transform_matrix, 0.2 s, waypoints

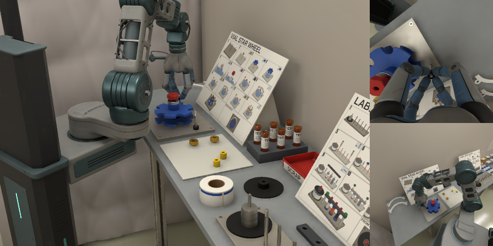R 434 -25 79, 0 0 -100, 97 -24 1, 15, tips 0 -18 156, 17 0 155, 0 16 154, -16 0 155. Base. Camera -757 -1177 687, 66 63 -40, 68 -73 -4
matrix: 0.235 0.972 0.005 0.434 0.972 -0.235 -0.003 -0.025 -0.002 0.005 -1.000 0.079; gripper: 0.015; thumb: 0.000 -0.018 0.156; index: 0.017 0.000 0.155; middle: 0.000 0.016 0.154; ring: -0.016 0.000 0.155
base: 0.000 0.000 0.000

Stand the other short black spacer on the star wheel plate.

matrix: 0.235 0.972 0.005 0.434 0.972 -0.235 -0.002 -0.025 -0.001 0.006 -1.000 0.076; gripper: 0.000; thumb: 0.000 -0.015 0.154; index: 0.010 -0.001 0.151; middle: 0.000 0.012 0.152; ring: -0.009 -0.001 0.152
